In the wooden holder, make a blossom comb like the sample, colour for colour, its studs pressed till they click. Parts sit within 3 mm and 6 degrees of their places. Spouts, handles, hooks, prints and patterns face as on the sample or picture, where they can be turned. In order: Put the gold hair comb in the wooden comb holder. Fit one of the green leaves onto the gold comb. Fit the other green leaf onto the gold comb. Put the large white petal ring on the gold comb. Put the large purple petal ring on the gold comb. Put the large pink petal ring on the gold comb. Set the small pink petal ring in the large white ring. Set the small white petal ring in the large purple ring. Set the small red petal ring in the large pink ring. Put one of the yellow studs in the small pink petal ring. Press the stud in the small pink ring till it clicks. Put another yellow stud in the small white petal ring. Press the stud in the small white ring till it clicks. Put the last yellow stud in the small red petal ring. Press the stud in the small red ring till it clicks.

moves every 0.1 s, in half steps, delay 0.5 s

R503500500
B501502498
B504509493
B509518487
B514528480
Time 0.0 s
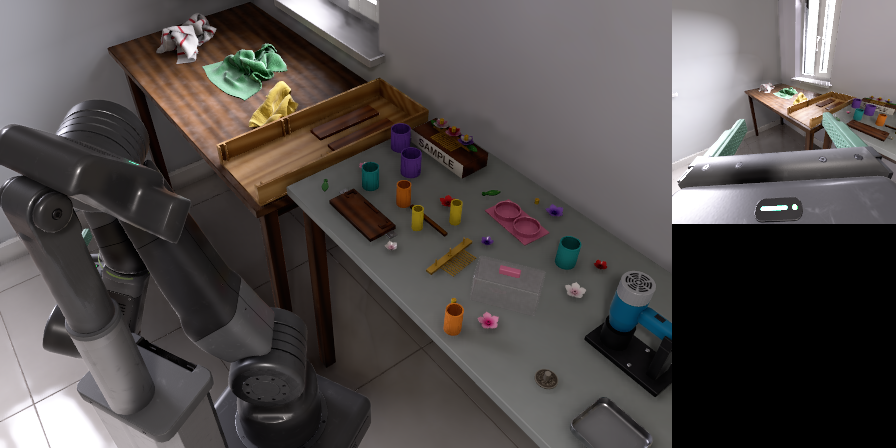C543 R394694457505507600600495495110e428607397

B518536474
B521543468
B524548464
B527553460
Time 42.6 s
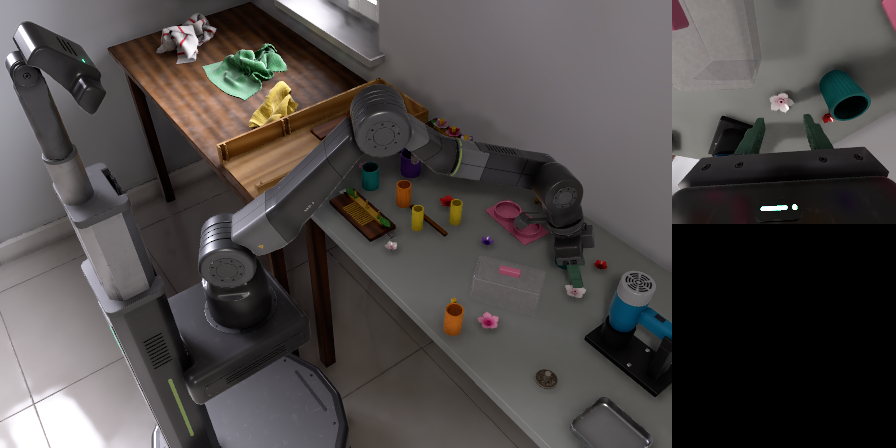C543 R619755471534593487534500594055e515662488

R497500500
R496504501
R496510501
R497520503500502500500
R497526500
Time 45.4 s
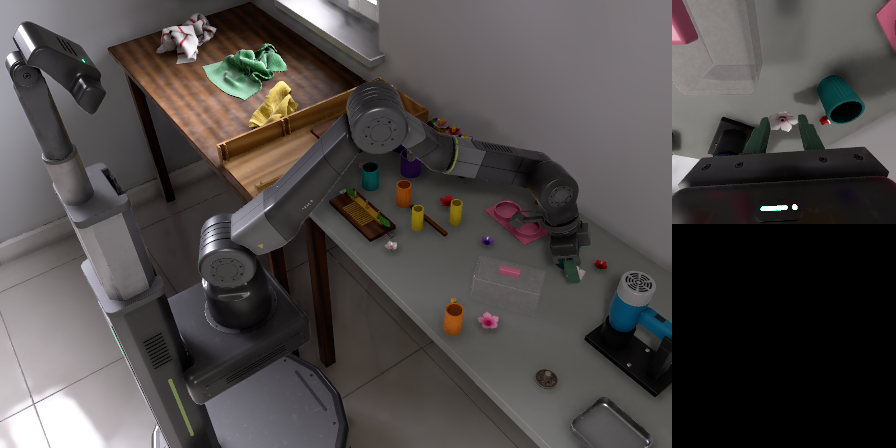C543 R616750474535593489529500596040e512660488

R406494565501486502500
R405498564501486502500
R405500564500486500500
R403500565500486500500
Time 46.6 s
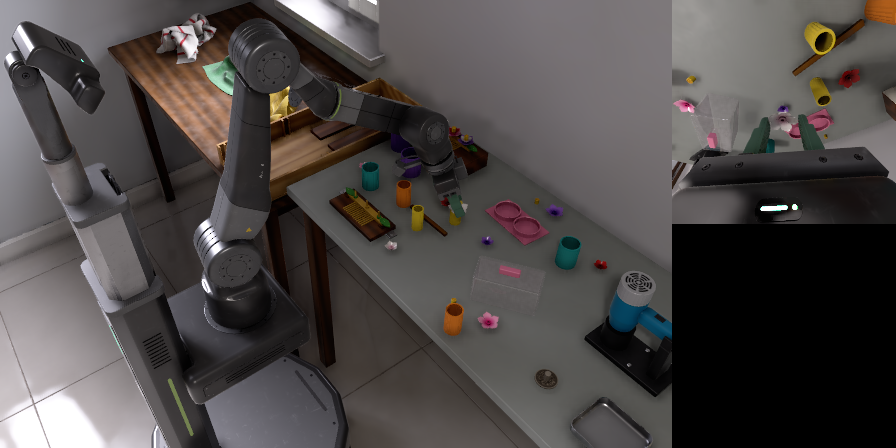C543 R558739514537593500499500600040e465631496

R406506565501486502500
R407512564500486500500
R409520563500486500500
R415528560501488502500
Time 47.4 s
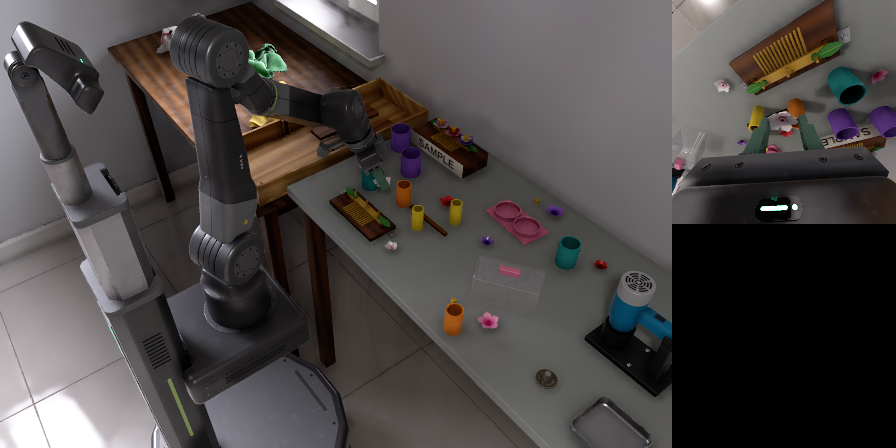C543 R514742543537593507478501598040e442626493

R496516501
hold
R502500499
R502500499
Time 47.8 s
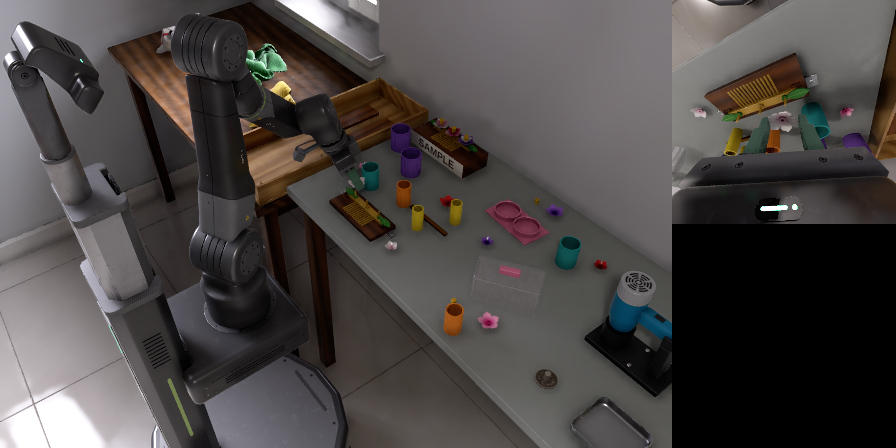C543 R503750551536593510473500596040e443627498

hold
hold
R500502500
R500504500
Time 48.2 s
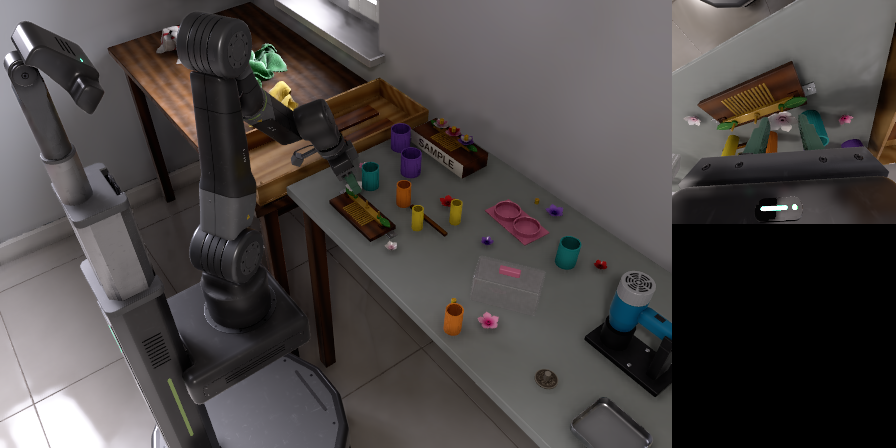C543 R503753552535593510473500596040e444628501

R502508499
R502508499
R500508500
R500508500
R499510498
R499510498
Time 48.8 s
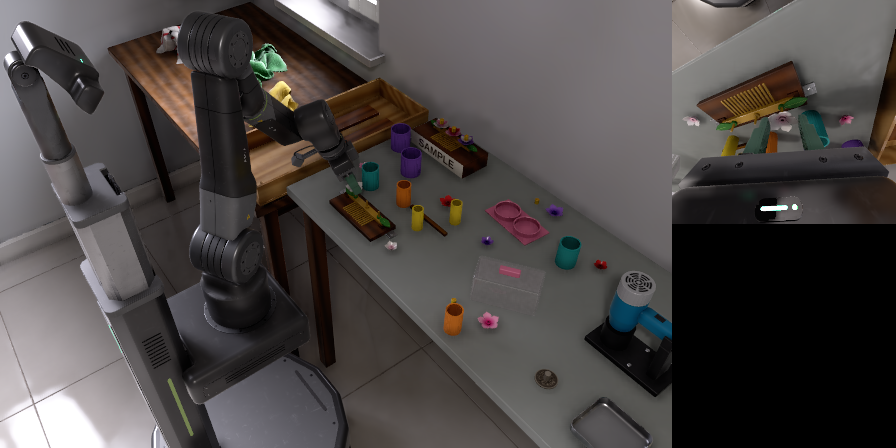C543 R503753552535593510473500596040e444628502

R499510498
R500510500
R502508499
R502504499500500500510
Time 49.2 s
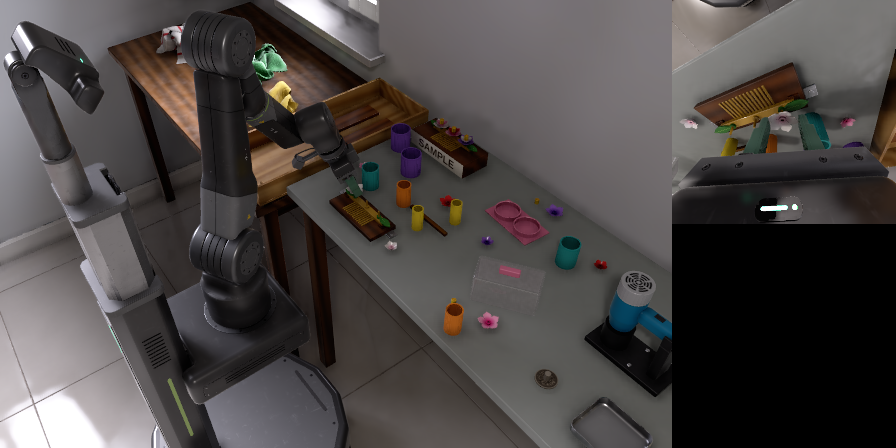C543 R503755552535593510473500596040e446629504

R499502498500500500507
hold
hold
hold
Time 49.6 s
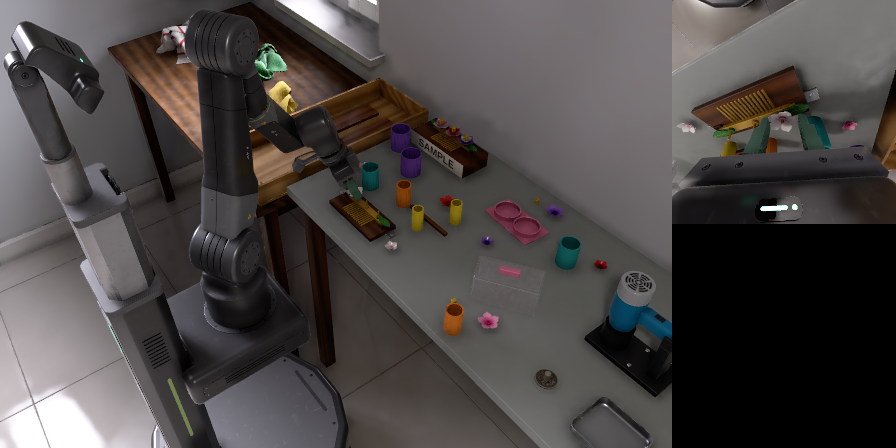C543 R503757552535593510473500596040e447629506

hold
hold
hold
R502484499
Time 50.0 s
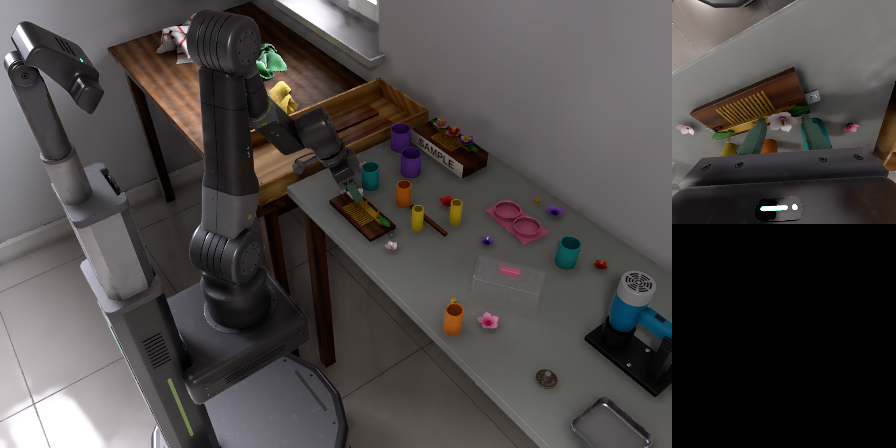C543 R503758552535593510473500596050e447629507

R506466498500500500507
R527452495
R555446491500504500500
R581454488500506500500
R598470486500506500500
R607484484499506498500
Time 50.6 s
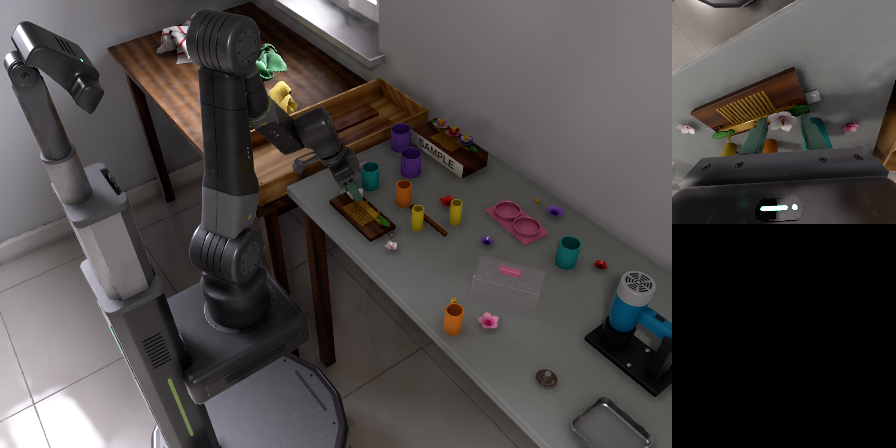C543 R503756552535593510473500596047e445628504

R609490485499506498500
R608494483499506498500
R608498483500506500500
R608500483500506500500
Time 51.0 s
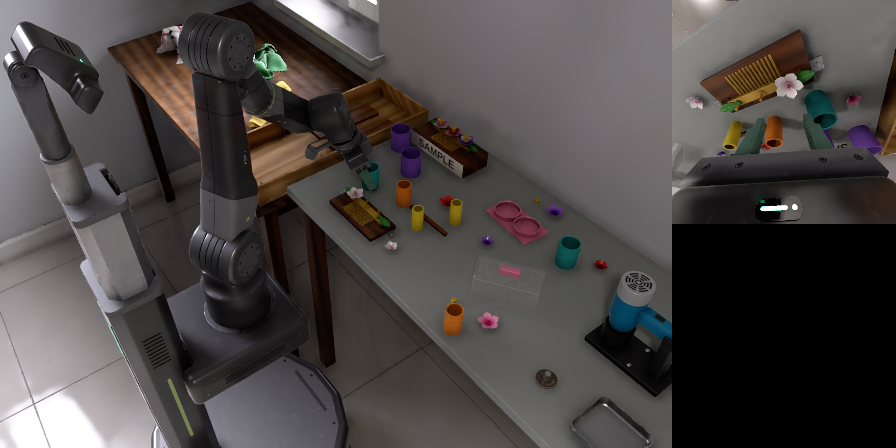C543 R514747550535593510475500597054e446628500

R609500485499506498500
R608500486500506497500
R607500484500506497500
R605500483499506498500
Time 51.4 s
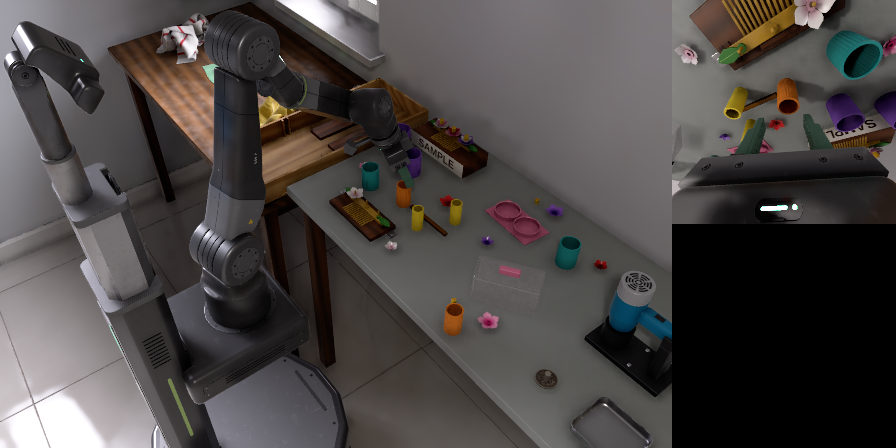C543 R537744547536593508479500598054e457630504

R607500484499506498500
R607500484502506499500
R607500484502506499500
R605502483499506498500
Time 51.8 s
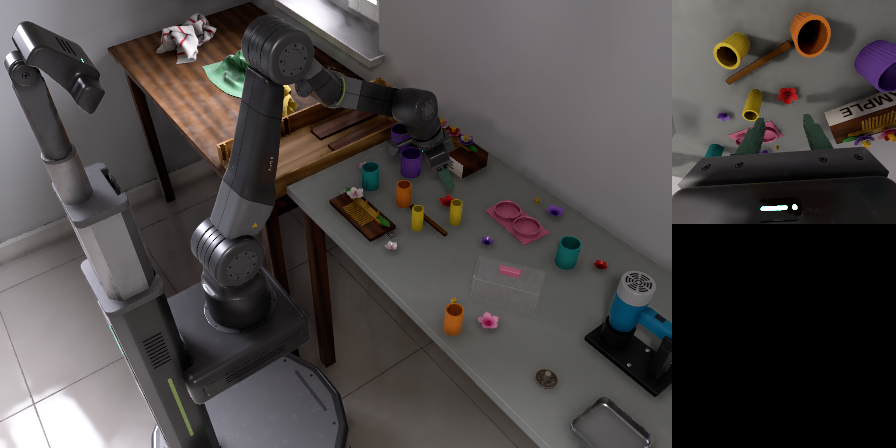C543 R561744544536593506483500599054e472636509

R607506484499506498500
R605514486500506497500
R601522487502506499500
R588534487502506499500
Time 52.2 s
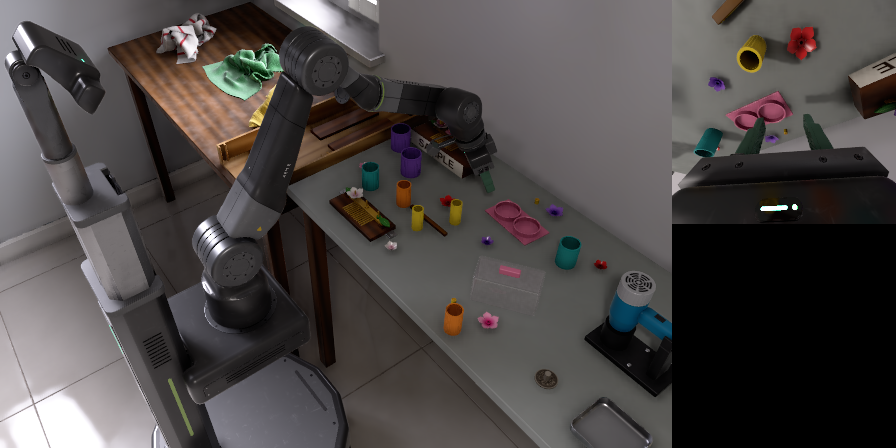C543 R584745541536593505487500599054e487645512

R574544488500506497500
R543544493
R517534499
R503516500
